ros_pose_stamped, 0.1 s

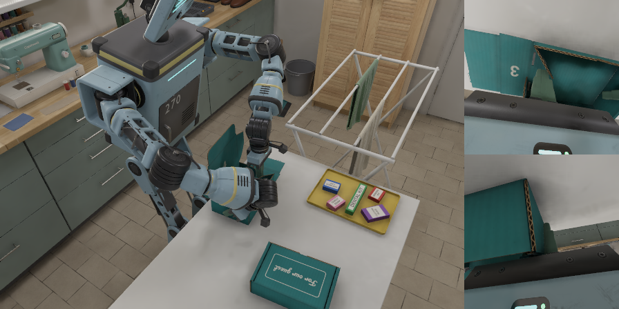R 407 -222 28, -67 -1 -74, 1 -100 1, 9. L 439 -33 57, 4 -4 -100, 0 -100 4, 0. Base. Camera 841 -916 998, -38 65 -66, 88 48 -4
right_pose: {position: {x: 0.4070, y: -0.2215, z: 0.0280}, orientation: {x: 0.934, y: 0.004, z: -0.358, w: 0.005}}
right_gripper: {position: 0.0089}
left_pose: {position: {x: 0.4388, y: -0.0325, z: 0.0572}, orientation: {x: 1.000, y: 0.000, z: 0.021, w: 0.018}}
left_gripper: {position: 0.0000}
base: {forward: 0.0000, left: 0.0000, turn_left: 0.000}

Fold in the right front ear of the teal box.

right_pose: {position: {x: 0.4063, y: -0.2204, z: 0.0130}, orientation: {x: 0.933, y: 0.006, z: -0.360, w: 0.004}}
right_gripper: {position: 0.0000}
left_pose: {position: {x: 0.4346, y: -0.0136, z: 0.0839}, orientation: {x: 1.000, y: -0.001, z: 0.006, w: 0.018}}
left_gripper: {position: 0.0110}
